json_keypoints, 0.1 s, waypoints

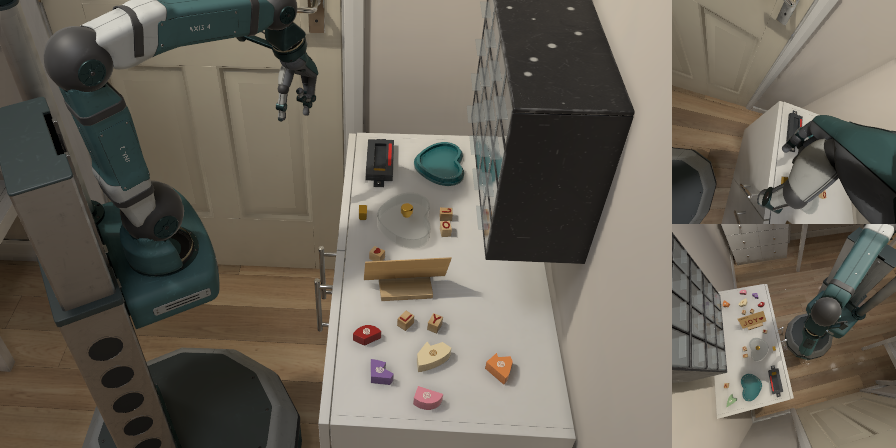R 389 74 1032, -30 -24 -92, 83 40 -38, 42, tips 15 8 125, 15 86 126, 6 44 74. Base. Camera -44 -1013 1855, 31 65 -70, 89 -45 -2
{"arm": {"points": [424.9, 102.0, 1142.8, 362.9, 61.3, 1043.6, 414.3, 86.1, 1020.4], "thumb": [15.3, 8.0, 124.7], "index": [15.2, 85.6, 125.6], "middle": [6.0, 43.7, 74.4]}, "base": [0.0, 0.0, 0.000]}

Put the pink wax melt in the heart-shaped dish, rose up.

{"arm": {"points": [430.4, -29.3, 1124.7, 360.8, -50.9, 1024.5, 418.1, -43.0, 1002.2], "thumb": [15.4, 7.1, 124.7], "index": [15.3, 85.8, 125.6], "middle": [6.0, 43.6, 72.7]}, "base": [0.2, 0.0, 0.001]}
